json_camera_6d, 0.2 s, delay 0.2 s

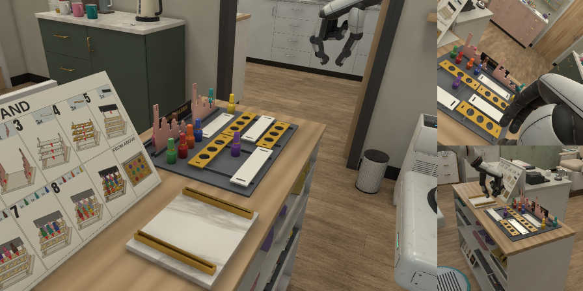R 312 -241 931, -4 87 49, -90 -25 37, 18, tips 21 47 177, 33 86 178, 9 86 178, -14 57 94, -30 56 84. Base. Camera 509, 4 -87 -49
{"arm": {"position": [0.312, -0.241, 0.931], "rotation": [-0.438, 0.422, -0.794, -0.898, -0.246, 0.365], "gripper": 0.018, "thumb": [0.021, 0.047, 0.177], "index": [0.033, 0.086, 0.178], "middle": [0.009, 0.086, 0.178], "ring": [-0.014, 0.057, 0.094], "little": [-0.030, 0.056, 0.084]}, "base": [0.000, 0.000, 0.000]}

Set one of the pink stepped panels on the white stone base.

{"arm": {"position": [0.312, -0.224, 0.941], "rotation": [-0.438, 0.421, -0.794, -0.898, -0.246, 0.365], "gripper": 0.018, "thumb": [0.021, 0.047, 0.176], "index": [0.034, 0.086, 0.178], "middle": [0.010, 0.086, 0.178], "ring": [-0.014, 0.058, 0.094], "little": [-0.030, 0.056, 0.084]}, "base": [0.000, 0.000, 0.000]}
